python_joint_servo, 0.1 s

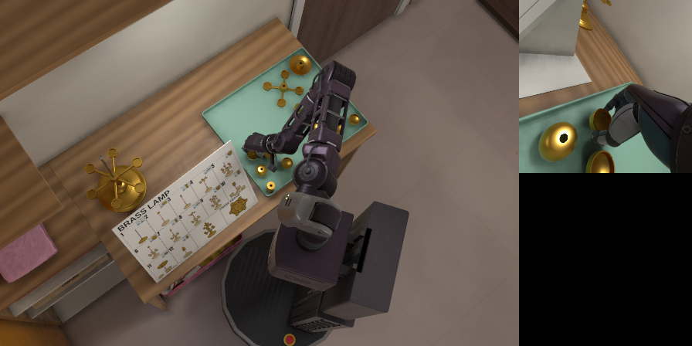R joints 61 89 -129 127 -21 -45 113, 266 -336 36, 0 0 -100, 99 -13 0, 21, tips 13 15 104, 13 61 105, 5 37 59, -9 34 52, -18 33 48. Torso joints 681. Base. Camera 166 272 1688, 3 -32 -95, -96 -29 6
arm.servo_j([1.070, 1.553, -2.260, 2.217, -0.373, -0.787, 1.979])
arm.gripper.move(0.021)
arm.move_thumb(0.013, 0.015, 0.104)
arm.move_index(0.013, 0.061, 0.105)
arm.move_middle(0.005, 0.037, 0.059)
arm.move_ring(-0.009, 0.034, 0.052)
arm.move_little(-0.018, 0.033, 0.048)
torso.move(0.681)
base.move(0.000, 0.000, 0.000)

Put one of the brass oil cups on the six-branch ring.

arm.servo_j([1.120, 1.673, -2.156, 2.299, -0.168, -0.725, 1.751])
arm.gripper.move(0.007)
arm.move_thumb(0.014, 0.033, 0.101)
arm.move_index(0.015, 0.044, 0.101)
arm.move_middle(0.005, 0.037, 0.056)
arm.move_ring(-0.009, 0.034, 0.051)
arm.move_little(-0.017, 0.033, 0.046)
